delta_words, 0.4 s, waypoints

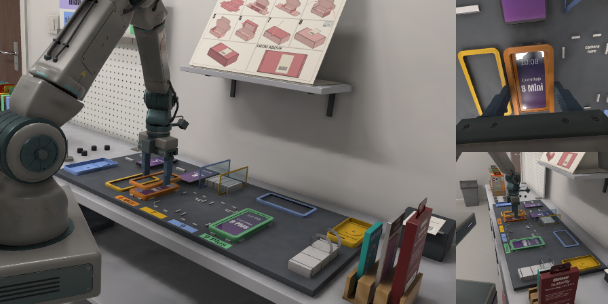R -164 400 1137, 0 100 1, 79 0 -62, 73. Base. Camera 1223, 2 26 96, 100 -9 0

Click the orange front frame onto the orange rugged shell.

R down 12 close 10 B500500500
